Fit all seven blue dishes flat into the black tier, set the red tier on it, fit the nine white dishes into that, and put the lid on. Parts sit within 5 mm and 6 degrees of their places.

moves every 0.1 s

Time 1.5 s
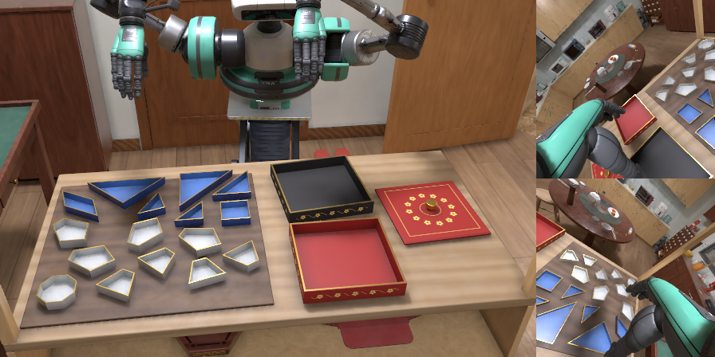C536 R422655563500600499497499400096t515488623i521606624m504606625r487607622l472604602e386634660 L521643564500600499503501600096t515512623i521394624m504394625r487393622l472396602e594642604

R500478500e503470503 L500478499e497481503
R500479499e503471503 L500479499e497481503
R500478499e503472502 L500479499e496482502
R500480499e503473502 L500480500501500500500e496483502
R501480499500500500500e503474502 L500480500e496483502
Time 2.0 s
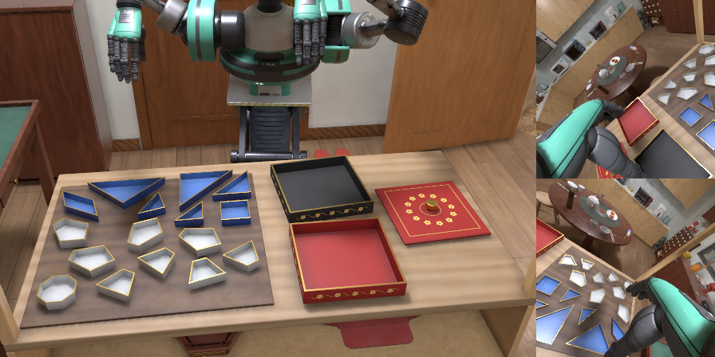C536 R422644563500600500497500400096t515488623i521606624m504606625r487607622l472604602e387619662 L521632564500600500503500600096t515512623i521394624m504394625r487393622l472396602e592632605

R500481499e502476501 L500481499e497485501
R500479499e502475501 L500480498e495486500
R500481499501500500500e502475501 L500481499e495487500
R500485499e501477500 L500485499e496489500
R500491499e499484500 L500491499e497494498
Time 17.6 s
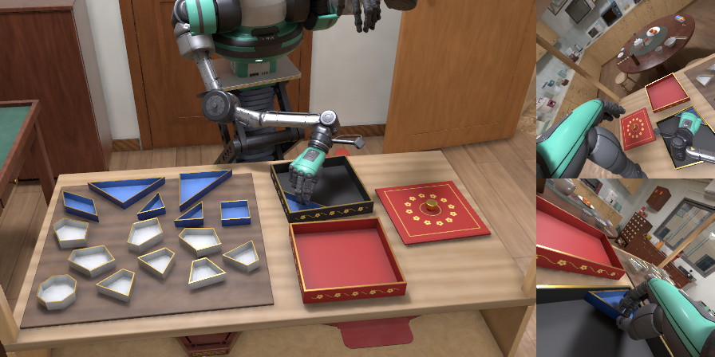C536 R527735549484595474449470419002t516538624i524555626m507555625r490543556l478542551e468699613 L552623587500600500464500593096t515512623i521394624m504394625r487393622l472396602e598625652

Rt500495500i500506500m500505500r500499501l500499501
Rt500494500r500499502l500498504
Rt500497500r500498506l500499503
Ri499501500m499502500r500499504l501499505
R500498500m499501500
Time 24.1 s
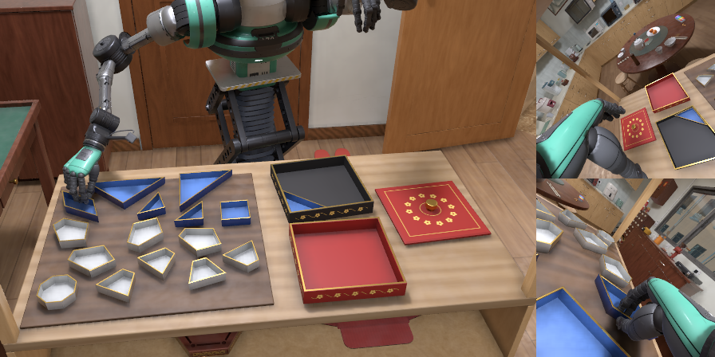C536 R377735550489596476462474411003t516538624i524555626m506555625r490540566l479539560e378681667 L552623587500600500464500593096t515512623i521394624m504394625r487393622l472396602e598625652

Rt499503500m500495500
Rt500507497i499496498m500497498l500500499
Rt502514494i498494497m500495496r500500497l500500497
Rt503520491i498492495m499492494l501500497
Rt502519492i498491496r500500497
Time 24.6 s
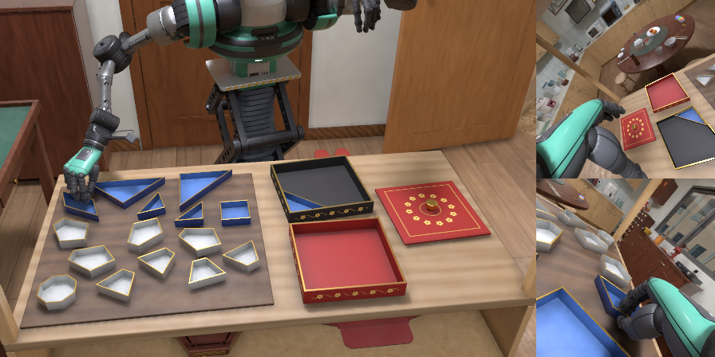C536 R377736550489596476462474411000t515539624i524553625m507553625r490540564l479539558e378681667 L552623587500600500464500593096t515512623i521394624m504394625r487393622l472396602e598625652

R500498500t502518493r500500497l501501498
R500491500i497490496l500500498
R501482500r500500497l500500498
R503470500500499500500r500500497l500500498e494488502
R508464501e497494502
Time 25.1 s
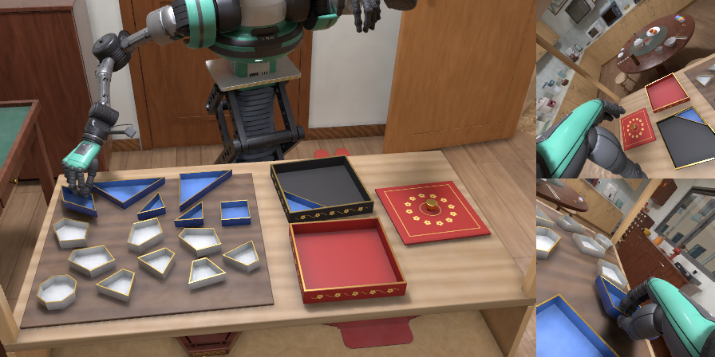C536 R377731550490596476462474411000t515540624i523553625m506553625r491540560l479540554e377678667 L552623587500600500464500593096t515512623i521394624m504394625r487393622l472396602e598625652

R524469501500497500500r499501498l500501498e503505501
R541481502500496500500e504508497
R552491501500495500500
R555498502500494500500m500492496r500501499l500501499
R555499501500494500500
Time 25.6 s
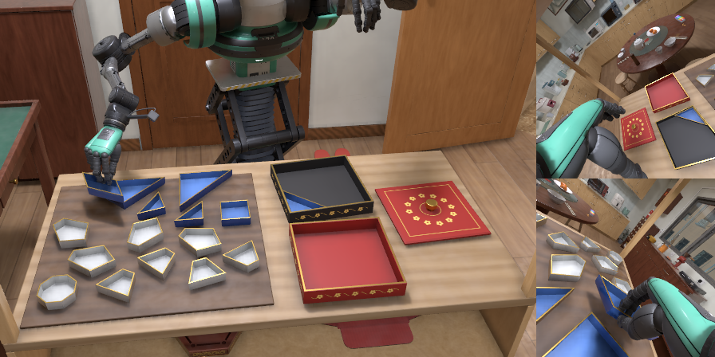C536 R397720551491596475469474409000t515540624i523553625m506553625r490541557l478541552e378681665 L552623587500600500464500593096t515512623i521394624m504394625r487393622l472396602e598625652

R555499501500494500500e499501481
R555499502500494500500r500502499e498498476
R555500502500494500500e499498472
R555500502500494500500e501499468
R556499501500494500500e503498463
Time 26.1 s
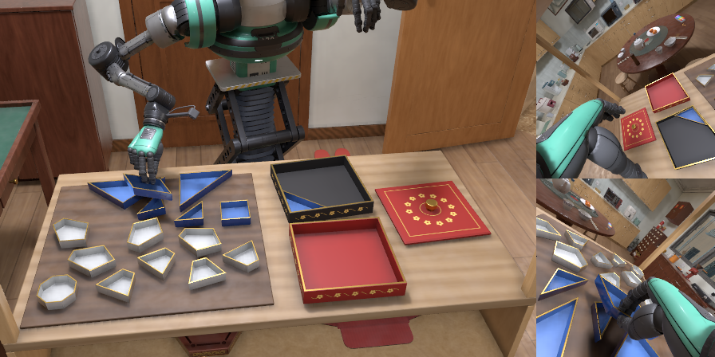C536 R426720551493596474478473406000t515540624i523553625m507553625r490543556l478542551e378681652 L552623587500600500464500593096t515512623i521394624m504394625r487393622l472396602e598625652

R555499501500494500500e506499461
R554499501500494499500
R553500502500494499500
R554500502500494499500
R555500502500494500500
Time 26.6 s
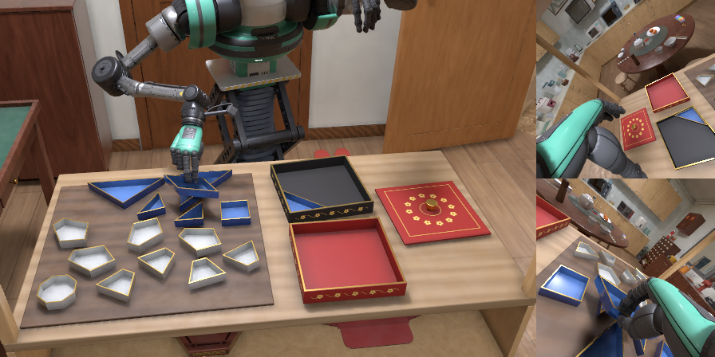C536 R452720552496596473487473405000t515540624i523553625m507553625r490543556l478542551e386687634 L552623587500600500464500593096t515512623i521394624m504394625r487393622l472396602e598625652

R556500501500494500500
R556499501500494499500
R556499501500494499500
R555499502500494500500
R555499502500494500500e542515481
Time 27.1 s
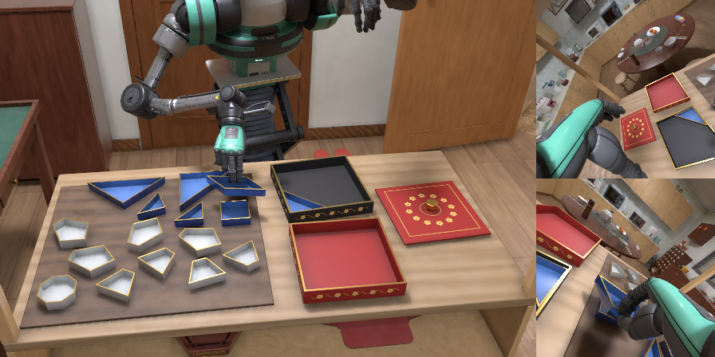C536 R484720553499596474498474404000t515540624i523553625m507553625r490543556l478542551e409702624 L552623587500600500464500593096t515512623i521394624m504394625r487393622l472396602e598625652

R555499501499494499500
R555499501499494499500
R555499501500494499500
R554499501500494500500
R554499501500494500500e542500489
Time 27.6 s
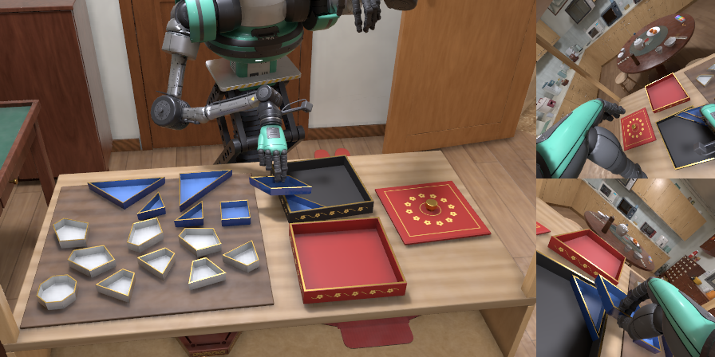C536 R510720553502596474507473404000t515540624i523553625m507553625r490543556l478542551e432706616 L552623587500600500464500593096t515512623i521394624m504394625r487393622l472396602e598625652

R555499501500494499500e542497490
R555499502500494499500t504517493m499491496e541494490
R554500502499494499500e539490489
R547501501499495499500e534490492
R539503500500496499500e529492496
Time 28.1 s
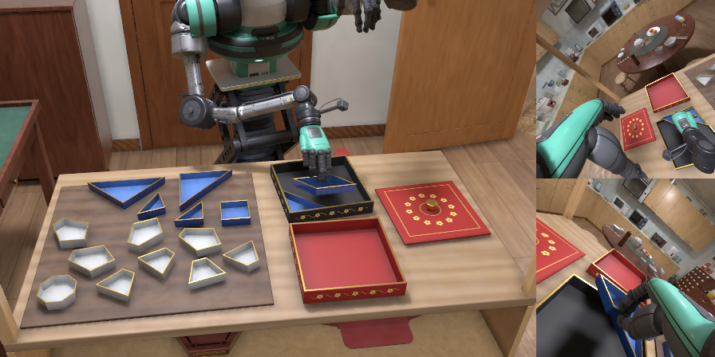C536 R540720554505596473518473405000t516540624i523553625m507553625r490543556l478542551e453702611 L552623587500600500464500593096t515512623i521394624m504394625r487393622l472396602e598625652

R525507501
R513509501500499499500
R503507500
R500503500
R499500500
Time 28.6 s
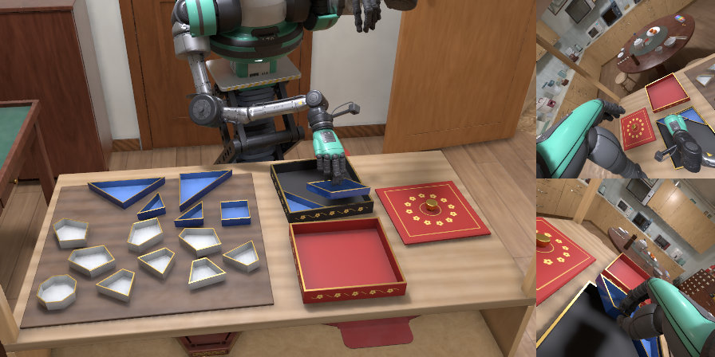C536 R547724554506596474520473406000t516540624i523553625m507553625r490543556l478542551e458702612 L552623587500600500464500593096t515512623i521394624m504394625r487393622l472396602e598625652

hold
hold
R499501500499499501500
R498504501498498501500
R498505501497498502500
R499505502498498501500
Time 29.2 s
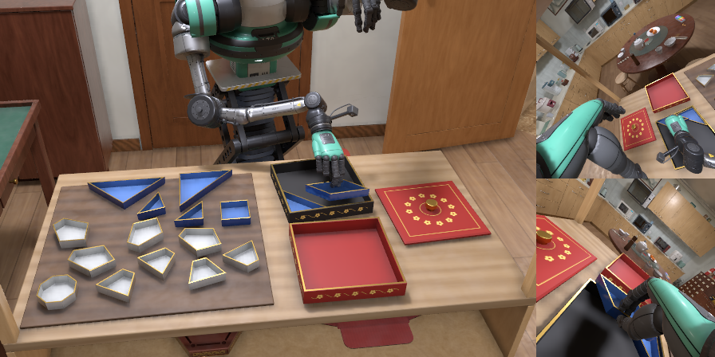C536 R547725555505596472522471407000t516540624i523553625m507553625r490543556l478542551e457702612 L552623587500600500464500593096t515512623i521394624m504394625r487393622l472396602e598625652

R500507501
R499510500499499500500
R499512500
R499513500
R500514500
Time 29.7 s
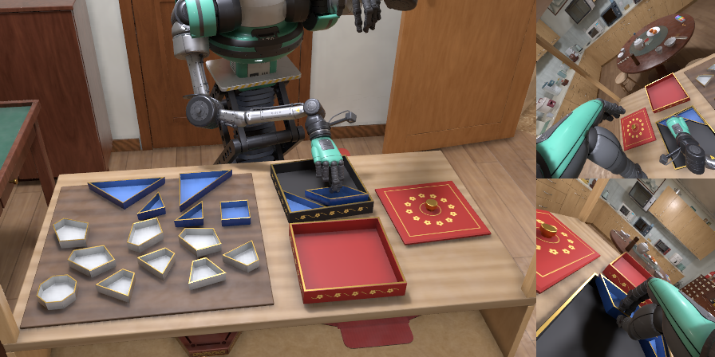C536 R547730555505595470524470408000t516540624i523553625m507553625r490543556l478542551e456704613 L552623587500600500464500593096t515512623i521394624m504394625r487393622l472396602e598625652

R500513500
R502510497
R504507495
R504503496
R502502498
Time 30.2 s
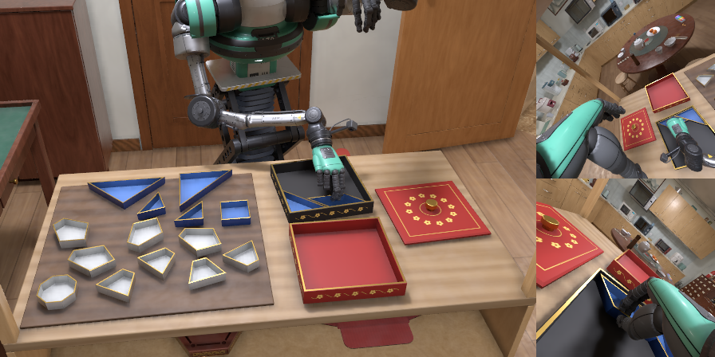C536 R548736553505595470524470408000t516540624i523553625m507553625r490543556l478542551e457704614 L552623587500600500464500593096t515512623i521394624m504394625r487393622l472396602e598625652

hold
hold
hold
hold
Rt501509497i499495499m499495498
Rt500501500i500500501m500499500
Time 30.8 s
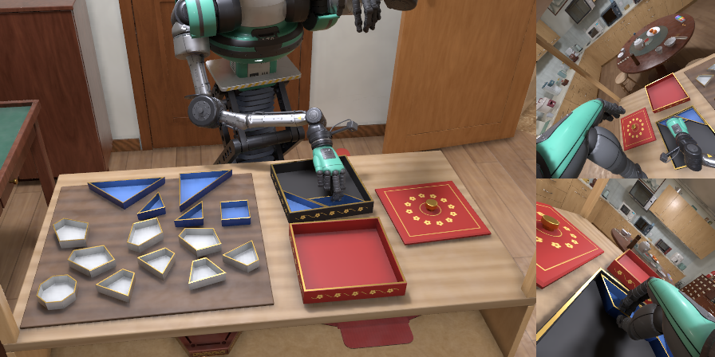C536 R548736553505595470524470408000t516540624i523553625m507553625r490543556l478542551e457704614 L552623587500600500464500593096t515512623i521394624m504394625r487393622l472396602e598625652

Rt500499500i500501500m500501500
Rt500499499i500502499m500502499
Rt500498499i500502499m500502499
Rt500498500i500503500m500503500
Rt500495500i500505500m500506500r500498503l500499501
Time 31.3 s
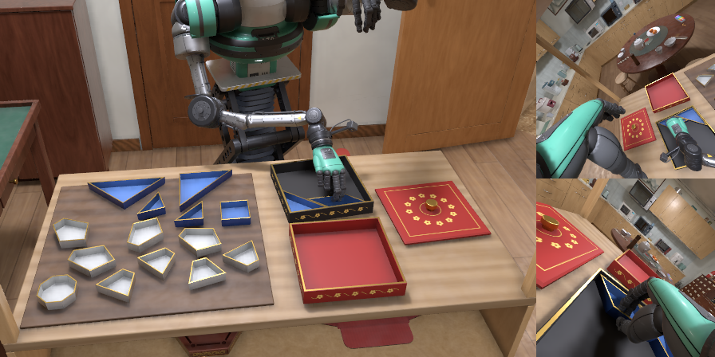C536 R548736553505595470524470408005t516536624i523556625m507556625r490543556l478542551e457704614 L552623587500600500464500593096t515512623i521394624m504394625r487393622l472396602e598625652

Rr500497504l501497503
Rt500498500r500498506l501498505
Rt499500501
R500495501l500500503
R500487501r500500502
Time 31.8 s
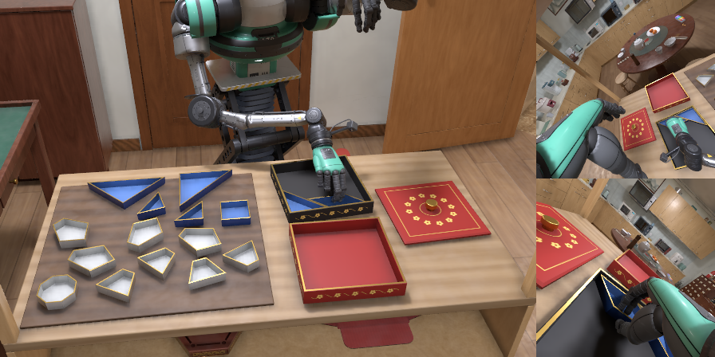C536 R548735553505595470524470408013t515533624i523560625m507561625r490540563l479539557e457704614 L552623587500600500464500593096t515512623i521394624m504394625r487393622l472396602e598625652

R497476500500501500500r500500502l500500502e500494493
R492467499500503500500r500500502
R479469499501507500500r500500502l500500502
R462482498501514500500
R449493497502518501500
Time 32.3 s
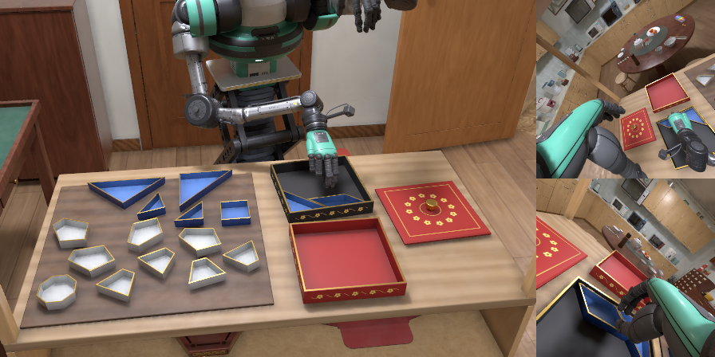C536 R539723552502596470514470405013t515533625i523560625m507561625r490540566l478539559e454703612 L552623587500600500464500593096t515512623i521394624m504394625r487393622l472396602e598625652

R444499496502520500500e476506504
R443500496502520500500e475505503
R444501496502520500500e476505504
R444501496502520500500e478504506
R444500496501521500500e478503506
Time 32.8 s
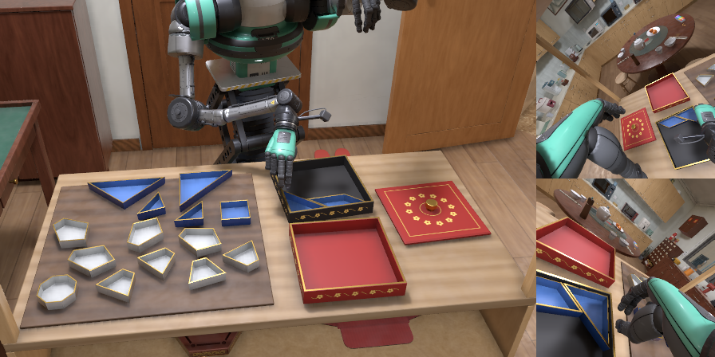C536 R511722550493597475480474405013t515533625i523560625m507561625r490540566l478539560e441706614 L552623587500600500464500593096t515512623i521394624m504394625r487393622l472396602e598625652

R443500496501521500500
R443501496502520500500
R443500496502520500500
R444500496501521500500
R444500496501521500500e479498505
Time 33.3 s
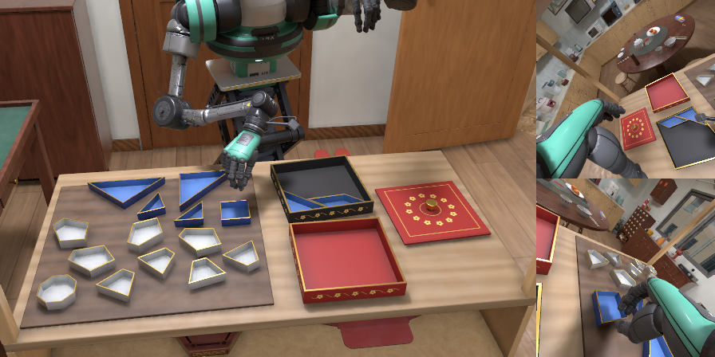C536 R482722548487597481448476418013t515533625i523560625m507561625r490540566l478539560e430707618 L552623587500600500464500593096t515512623i521394624m504394625r487393622l472396602e598625652

R443500495501520499500e478497505
R443500495501520499500e481499507
R444500496501520499500e492506513
R444499496501520499500e502511517
R444500497501520499500e506511517
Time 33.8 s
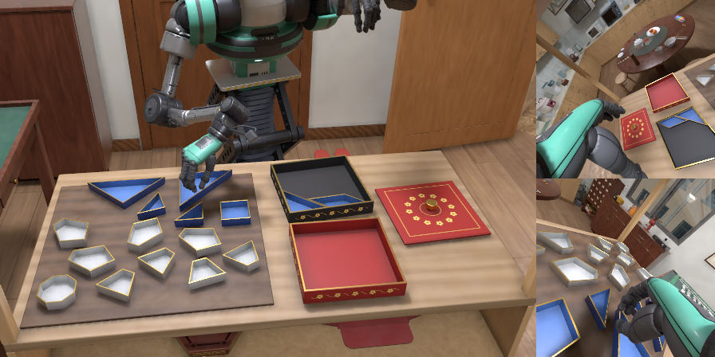C536 R452722546484598488422480441013t515533625i523560625m507561625r490540566l478539560e423708623 L552623587500600500464500593096t515512623i521394624m504394625r487393622l472396602e598625652

R447501497501519499500e504507511
R454502497501516500500e501503506
R466505497500512500500e503503504
R480509498500507500500e508505507
R491509499500504500500e510506507
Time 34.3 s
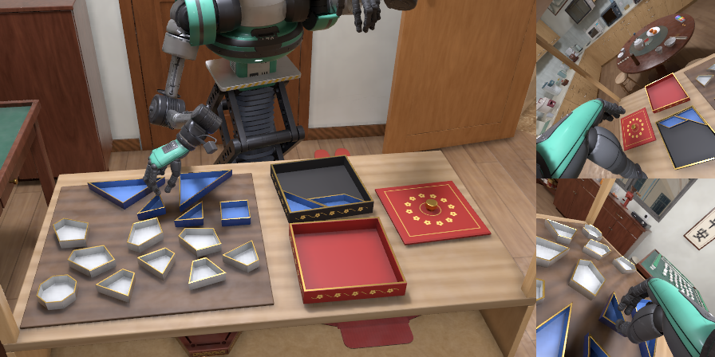C536 R432724545483598493409482462013t515533625i523560625m507561625r490540566l478539560e425711628 L552623587500600500464500593096t515512623i521394624m504394625r487393622l472396602e598625652

R497505500
hold
hold
hold
R500505500
R501510500500499501500e507504506
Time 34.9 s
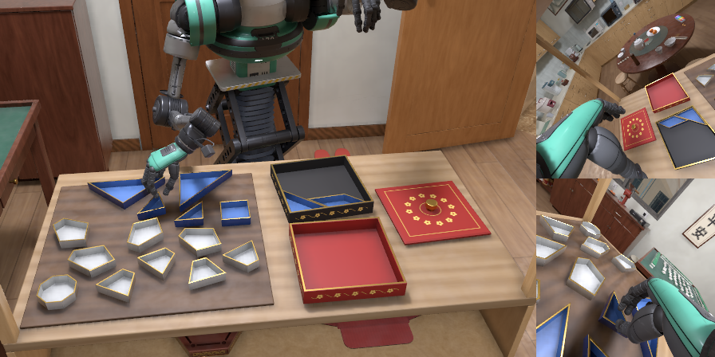C536 R431726545483598494409481463013t515533625i523560625m507561625r490540566l478539560e426712629 L552623587500600500464500593096t515512623i521394624m504394625r487393622l472396602e598625652

R501517500e512507510
R500521500
R499519500
R500512500
R500505500
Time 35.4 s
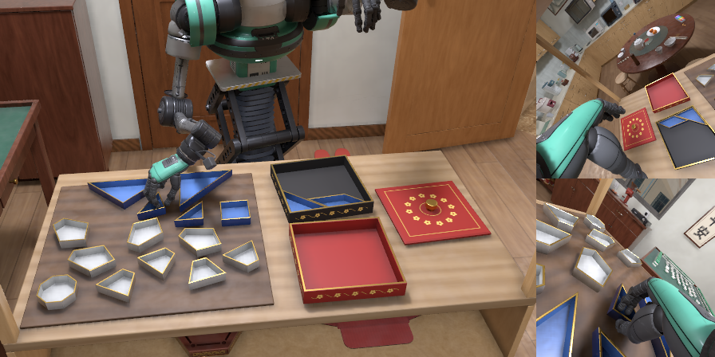C536 R431735545482598494409481463013t515533625i523560625m507561625r490540566l478539560e430714633 L552623587500600500464500593096t515512623i521394624m504394625r487393622l472396602e598625652

hold
R500500500
hold
Rt500503500i500498501m499498501
Rt500506500i500496501m499496501
Ri500495500m500495500
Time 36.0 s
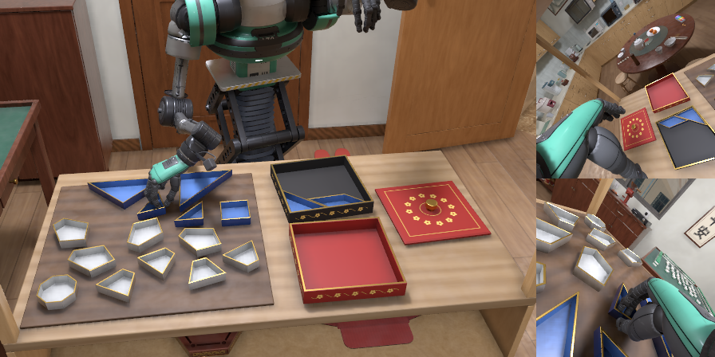C536 R431735545482598494409481463006t515537625i523558626m506558626r490540566l478539560e430714633 L552623587500600500464500593096t515512623i521394624m504394625r487393622l472396602e598625652

Rt500505500i500493500m500494500
Rt500506500i500494500m500494500
Rt500502500i500496499m500497500
R500498500t501509496i499495497m500497497r500500499l501500499
R500491500t502517493i498492496m499494496r500500497l501500497
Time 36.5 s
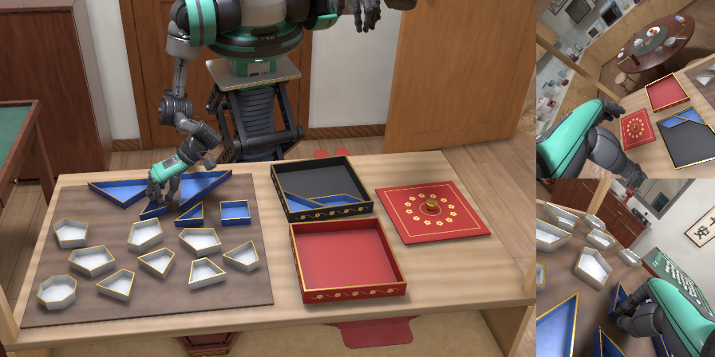C536 R431735545482598494409481463000t514538625i524551626m507554626r490540566l478539559e430714633 L552623587500600500464500593096t515512623i521394624m504394625r487393622l472396602e598625652

R501482500t503524490i498493496m499492495e507500497
R503470501500498500500i499495497r500500497l501500497e516501496
R508463502500495501500t505523491i499495497r500500497l501501497e521502497
R518470504500490501500t505522491i499495497r500500497e515502500
R527483505500484500500i498495497m499491495r500500497l500500498
